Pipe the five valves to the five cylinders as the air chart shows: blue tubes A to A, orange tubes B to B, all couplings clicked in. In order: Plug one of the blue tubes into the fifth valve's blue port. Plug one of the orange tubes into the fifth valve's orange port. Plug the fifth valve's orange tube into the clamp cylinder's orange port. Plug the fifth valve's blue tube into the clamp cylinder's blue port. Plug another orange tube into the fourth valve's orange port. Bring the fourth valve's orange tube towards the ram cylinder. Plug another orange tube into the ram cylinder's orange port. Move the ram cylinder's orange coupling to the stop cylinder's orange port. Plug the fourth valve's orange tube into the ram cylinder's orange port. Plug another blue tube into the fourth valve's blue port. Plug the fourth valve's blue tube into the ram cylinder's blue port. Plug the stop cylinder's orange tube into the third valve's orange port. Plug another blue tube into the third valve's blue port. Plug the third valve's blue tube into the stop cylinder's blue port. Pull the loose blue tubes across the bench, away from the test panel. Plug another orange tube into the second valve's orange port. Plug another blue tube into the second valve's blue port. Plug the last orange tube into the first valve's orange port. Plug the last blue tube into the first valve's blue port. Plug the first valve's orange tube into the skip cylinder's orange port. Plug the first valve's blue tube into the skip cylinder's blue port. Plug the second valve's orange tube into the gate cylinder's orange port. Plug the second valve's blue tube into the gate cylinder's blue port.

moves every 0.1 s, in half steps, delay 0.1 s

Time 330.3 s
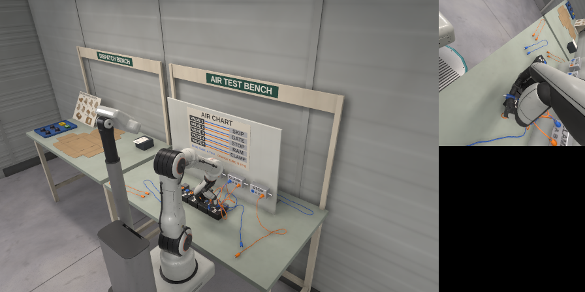C528 R479768584537593498423531556000t525551655i527579657m509564589r486562579l468559572e446643491

R481484534523520480500
R485486529521516484500
R487490525517514486500
R493492522514512489500
R491492520512510490500
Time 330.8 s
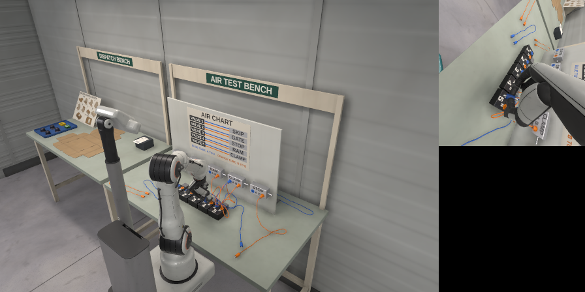C528 R475764593552585505440532574000t525551655i527579657m509564589r486562579l468559572e444643483

R492492517512508490500
R493494514511508491500
R494496513509508492500
R496496512509506492500
R496496512507506493500
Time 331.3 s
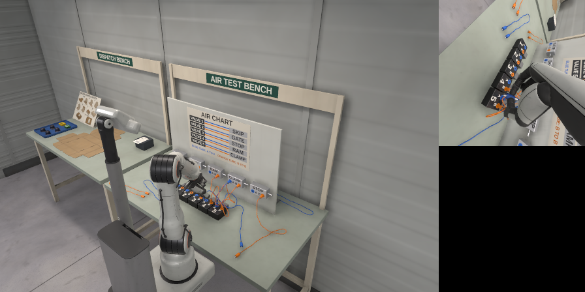C528 R473762598560580507451529582000t525551655i527579657m509564589r486562579l468559572e444643483

R496496512507508493500t502520489i502482489
R496496512509508492500
R496496512509508492500t502521488i502481488
R497496514508510490500
R498496518511512488500
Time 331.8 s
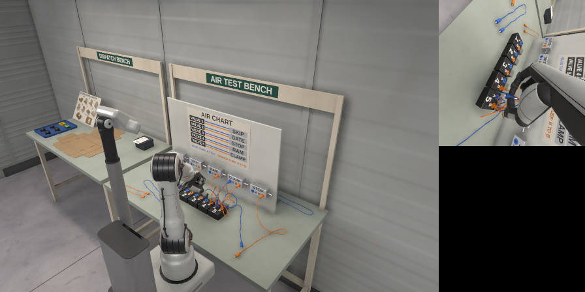C528 R473762601565576508458527587000t525550655i530578657m509564589r486562579l468559572e445643485

R496496524515514486500
R496496527516516485500
R497496533519518481500
R497498535520520480500
R498500537522520479500
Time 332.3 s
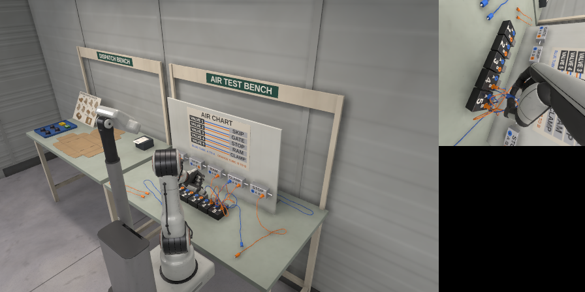C528 R472760609576565507475519595000t525551654i527578656m509564589r486562579l468559572e444644495

R501502538521520477500
R502504537521520477500
R504508536519522478500
R506514534519522478500
R507516533519520478500
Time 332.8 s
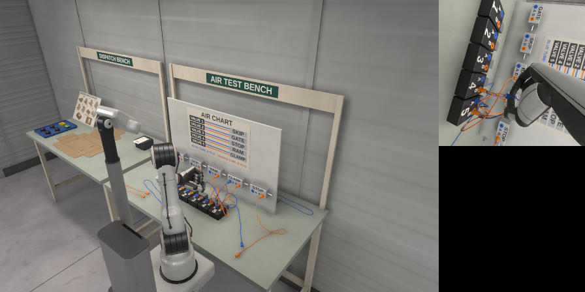C528 R473760619587549501498503600000t525551654i527578656m509564589r486562579l468559572e437649517

R506520527519518481500
R506522520514514484500
R508522512508510487500
R506518506505506492500
R503512501
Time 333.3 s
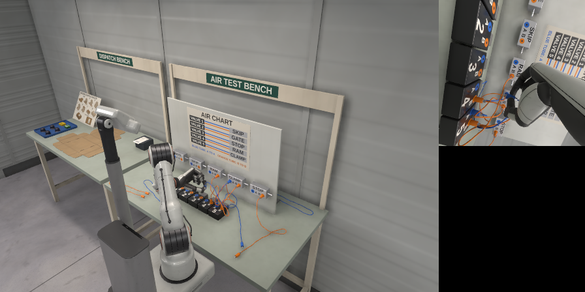C528 R474765626593536493512488599000t525551654i527578656m509564589r486562579l468559572e430659536

R502506499t502518491i502485492
Rt501513493i501489494m500501498r500501499l500501499
Rt501510495i501492497
Rm500501500l501500500
Ri502491496m500500501r500499500
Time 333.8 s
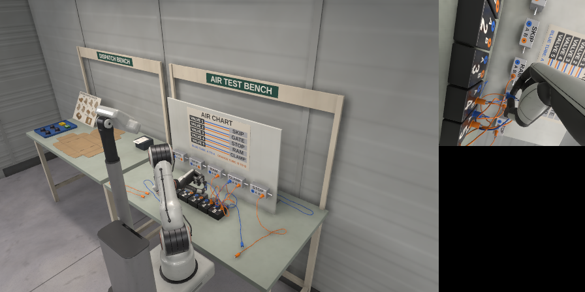C528 R475767627593535492513487598000t526551654i526579657m509565587r486562578l468560571e430661539

R501500497
R499512498498500497500
R499528498494500494500
R499546498491500494500
R499558498493500493500
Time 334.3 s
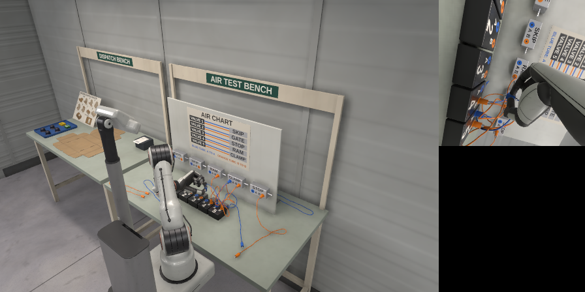C528 R475769627594534492513488598000t526551654i526580658m509565588r486561579l469559571e429663541

R499554498494500494500
R501544497t501511495i502489494m500499501r499500500
R501528497t501513494i502487493l500500501
R501518497t501512494i502488493
R501510497t500511495i501489494
